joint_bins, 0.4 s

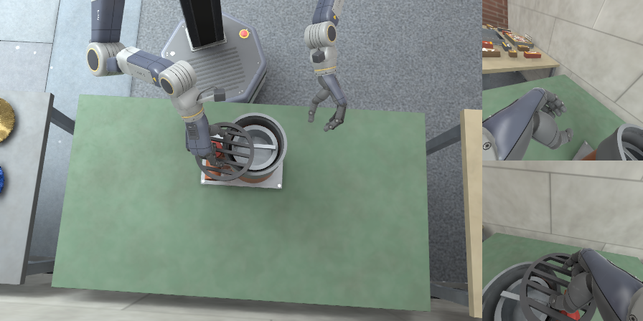R joints 23 56 -52 88 24 -78 75, 638 -83 276, 23 47 -85, 89 -45 0, 38, tips 17 11 125, 14 83 125, 7 45 62, -10 43 56, -22 42 51. L joints 62 55 -90 98 13 -43 116, 624 203 220, 57 -59 -57, -72 -69 0, 34, tips 15 -22 124, 21 -71 125, 4 -71 126, -13 -72 122, -28 -74 109. Torso joints 588. Base. Camera 874 -92 1308, -19 4 -98, 28 96 -1

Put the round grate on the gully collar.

97 136 124 110 127 135 136 61 127 128 128 128 128 128 128 128 128 128 128 128 128 128 128 128 128 128 128 128 128 128 90 128 128 128 128 128 128 128 128 128 128 128 128 128 128 128 128 128 128 128
